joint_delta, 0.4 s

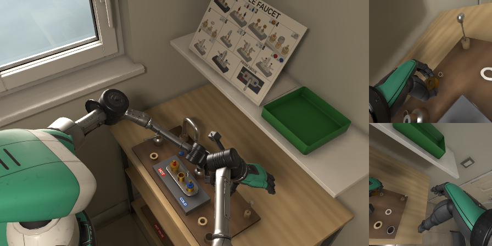R joints 101 17 -87 84 -117 82 -112, 570 27 327, 0 0 -100, 100 0 0, 96, tips 15 -12 123, 21 106 124, 4 106 125, -13 107 122, -28 104 102. L joints 83 46 -110 81 50 -34 59, 599 244 40, 1 0 -100, -100 5 -1, 31, tips 16 -23 124, 23 -68 125, 6 -69 125, -10 -40 62, -21 -40 56. Torso joints 303. Base. Camera 195 -479 1237, 22 65 -73, 95 -31 2

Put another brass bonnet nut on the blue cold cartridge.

L527511545616423223801485t501485497i499508498m500509497r500499496l500499498 B500500500
